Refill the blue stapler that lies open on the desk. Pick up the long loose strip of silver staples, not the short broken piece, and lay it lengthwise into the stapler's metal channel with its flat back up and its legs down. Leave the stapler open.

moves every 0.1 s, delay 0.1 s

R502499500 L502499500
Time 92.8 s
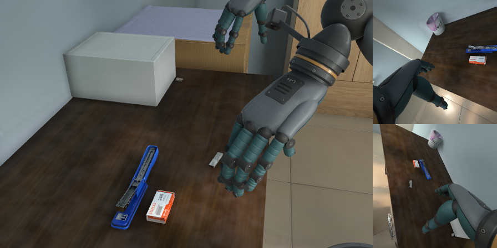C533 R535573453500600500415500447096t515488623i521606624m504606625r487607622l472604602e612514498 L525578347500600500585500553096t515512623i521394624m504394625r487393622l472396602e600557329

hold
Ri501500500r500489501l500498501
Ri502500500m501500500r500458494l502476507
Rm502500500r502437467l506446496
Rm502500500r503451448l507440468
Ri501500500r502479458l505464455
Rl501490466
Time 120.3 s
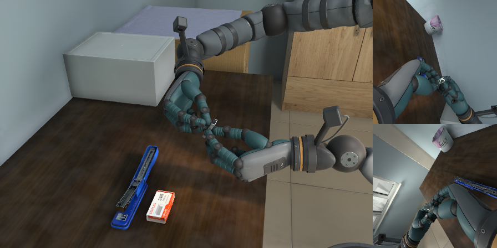C533 R507586387556516419419534451000t515542623i523553625m506552624r490542560l478541554e556565475 L512590383429489569568465564004t515461623i524441626m506445624r490459562l478460556e626604349

L502497503m500495501r500500502l500500502e497498498
Rt501504499 L502498503m500496501r500500501e496498498
L501498502m500496501l500500501
Li500504499
Lm500497502l501501501
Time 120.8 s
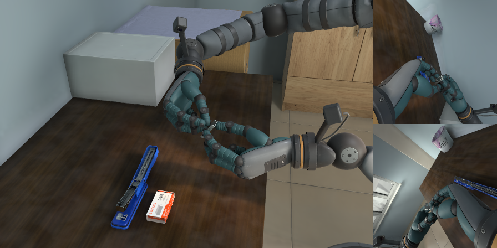C533 R507586387556516419419534451000t515542623i523553625m506552624r490542560l478541554e556565474 L512589384429489569568465564014t515467624i524436626m506440624r490460566l478460559e625604348

Li499505499
hold
Li499506498
Lm501498501
Li499506498e495495493
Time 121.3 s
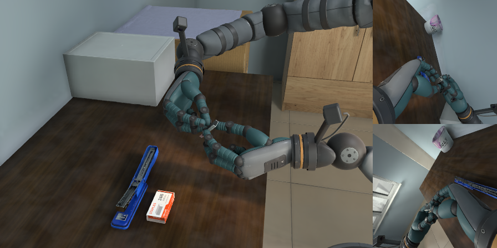C533 R507586387556516419419534451000t515542624i523553625m506551624r490542560l478541554e556565474 L512590383429489569568465564014t515467624i524437626m506439625r490460566l479461559e625604348

L501497502e493492485
Li499506499e492490483
Li499507499e492489483
Le491487483
Li499507498e490486483
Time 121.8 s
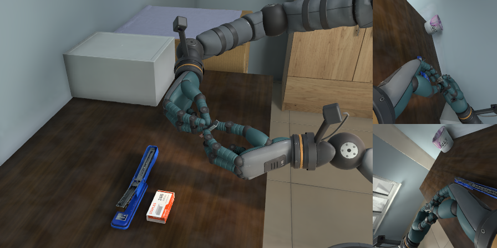C533 R507586387556516419419534451000t515542624i523553625m506551624r490542560l478541554e556565475 L512590383429489569568465565013t515467624i524438626m506439625r490460566l479461559e622599339

L502497503501499500500t500495500i500503499m500504500
L502497503502497499500i500502499m500505500
L502496504503495497500t500495500i500501500m500505500
L502497504503494496500t500495500m500505500
L501497503504493496500t500495500m500505500
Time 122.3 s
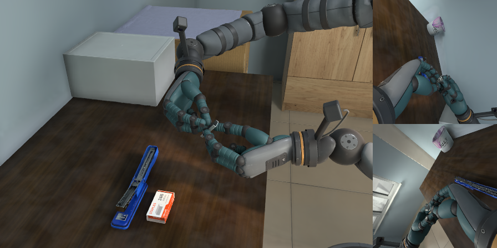C533 R507586387556516419419534451000t515542624i523553625m506551624r490542560l478541554e556565475 L512589384424490564562461567006t515462625i524437626m506445625r490460566l479461559e621598339

L501497502504493497500t500499500i499504499m499500500
L500498501503495498500t500496498i499506498m500500499r500499499l500500499e495499508
L500499501502497498500t501491496i498509497m500501498r500500497l500500497
L500499500501498499500t502489495i498509497m500503498e494496501
Lr500500497l501500497
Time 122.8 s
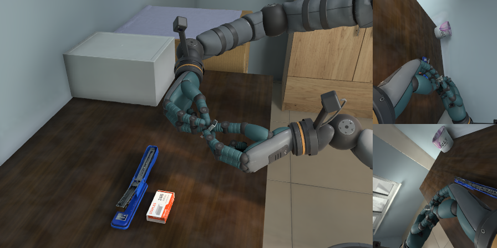C533 R507586387556516419419534451000t515543623i523553625m506552624r490542560l478541554e556565474 L512589384418491556554454571000t514458624i524438626m506448623r490460564l479461558e620598343

Li499509497r500500497
Lr500500497l501499498
Li499508498r500500497l500500498
hold
Lr499499497l500500498
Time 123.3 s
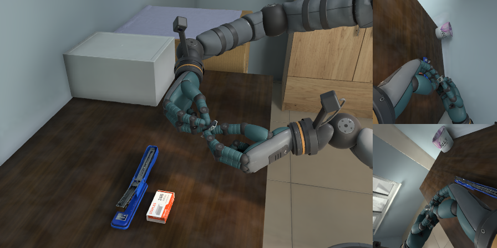C533 R507586387556516419419534451000t516543623i523553625m506552625r490542560l478541554e556565474 L512590384418491556553454571000t515456622i524440625m506448623r491460560l479460554e620598342

hold
hold
Lr500499499l500499499
L500498500
L500498499
L500498498r500499499l500499499
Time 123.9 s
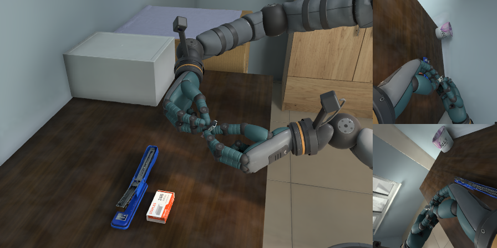C533 R507586387556516419419534451000t516543623i523553625m506552625r490542560l478541554e556565474 L511590384418491556553454571000t515456622i524441625m506448623r490459557l478459552e620598342

L500498498
Rt500504499 Lr500499499e499501504
Rm500498499 L501499499r499498499
hold
Ri500498500m499497499
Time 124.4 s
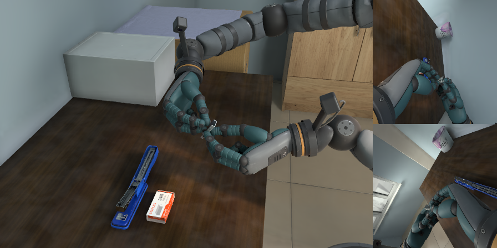C533 R507586386556516419419534451000t516543623i523554625m507553625r490542560l478541554e556565474 L511590383418491556553454571000t515456622i524442625m506448623r490457556l478458551e620599343

hold
Rt500503499m500498499
R501499500t500501500i500500499m500499500
R499497501t500499500i500501500m501501500
R496496501t500499500i500502500m500502500 Lt502492497
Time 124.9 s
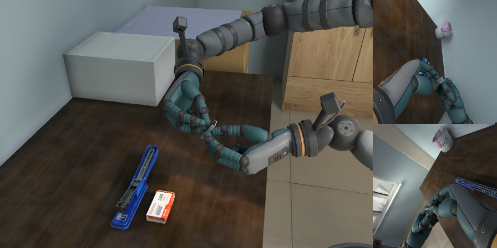C533 R506586387556516419419534451000t516543624i523554625m506553625r490542560l478541554e556565474 L511590383418491556553454571000t515456622i524442625m506448623r489457556l478458551e620599343

R495494502t500498500i500502500m500502500
R493493504t500493500i500506500m500506500r500499502l500500501
R492494507t500487500i500511500m500511500r500498503l500500502
R493495507t500487500m500511500r500498503l500500503
R495496506r500499503l500500502
